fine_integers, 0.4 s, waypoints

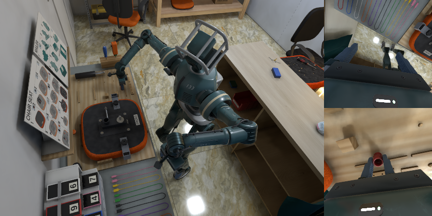R 315 -486 44, 0 -1 -100, -26 -97 1, 27. L 449 366 385, 0 0 -100, 0 -100 0, 110. Base. Camera 732 640 1277, -37 -50 -78, -85 52 7
31532,-48616,4384,31096,-4061,-56,2731,44894,36633,38525,-31411,17,-6,11000,0,0,0

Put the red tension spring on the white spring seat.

32013,-48574,8222,31097,-4061,-34,27,44893,36636,38526,-31411,16,-6,11000,-7,-2,-4
